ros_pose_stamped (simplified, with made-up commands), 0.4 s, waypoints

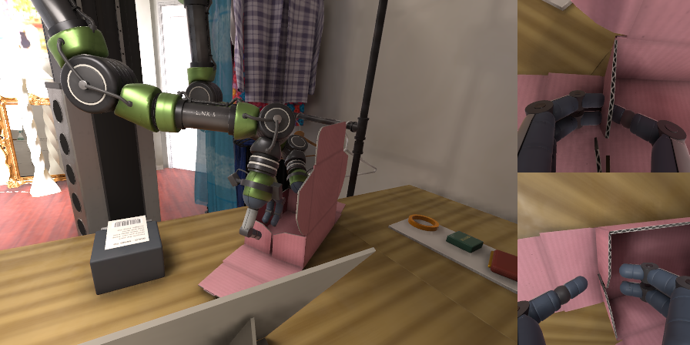R 478 45 868, -1 21 -98, -8 97 21, 36, tips 0 -27 129, 12 26 131, -12 26 130. L 511 293 817, 66 -4 -75, 2 -100 6, 0, tips 0 8 129, 12 -7 129, -12 -8 129. Base. Camera 755 -370 1174, -55 77 -32, 80 60 4
right_pose: {position: {x: 0.4780, y: 0.0454, z: 0.8677}, orientation: {x: 0.041, y: -0.993, z: -0.107, w: 0.003}}
right_gripper: {position: 0.0361}
right_thumb: {thumb_x: 0.0000, thumb_y: -0.0273, thumb_z: 0.1290}
right_index: {index_x: 0.0115, index_y: 0.0260, index_z: 0.1305}
right_middle: {middle_x: -0.0115, middle_y: 0.0259, middle_z: 0.1304}
left_pose: {position: {x: 0.5107, y: 0.2926, z: 0.8169}, orientation: {x: 0.936, y: 0.020, z: 0.350, w: 0.027}}
left_gripper: {position: 0.0000}
left_thumb: {thumb_x: 0.0000, thumb_y: 0.0077, thumb_z: 0.1286}
left_index: {index_x: 0.0115, index_y: -0.0067, index_z: 0.1295}
left_middle: {middle_x: -0.0115, middle_y: -0.0077, middle_z: 0.1286}
base: {forward: 0.0000, left: 0.0000, turn_left: 0.000}

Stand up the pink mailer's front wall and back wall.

right_pose: {position: {x: 0.4940, y: -0.0449, z: 0.8670}, orientation: {x: 0.049, y: -0.974, z: -0.218, w: -0.026}}
right_gripper: {position: 0.0426}
right_thumb: {thumb_x: 0.0000, thumb_y: -0.0306, thumb_z: 0.1289}
right_index: {index_x: 0.0115, index_y: 0.0295, index_z: 0.1304}
right_middle: {middle_x: -0.0115, middle_y: 0.0291, middle_z: 0.1304}
left_pose: {position: {x: 0.5108, y: 0.2922, z: 0.8122}, orientation: {x: 0.934, y: 0.020, z: 0.355, w: 0.030}}
left_thumb: {thumb_x: 0.0000, thumb_y: -0.0061, thumb_z: 0.1187}
left_index: {index_x: 0.0115, index_y: 0.0044, index_z: 0.1215}
left_middle: {middle_x: -0.0115, middle_y: 0.0014, middle_z: 0.1252}
base: {forward: 0.0000, left: -0.0001, turn_left: 0.000}
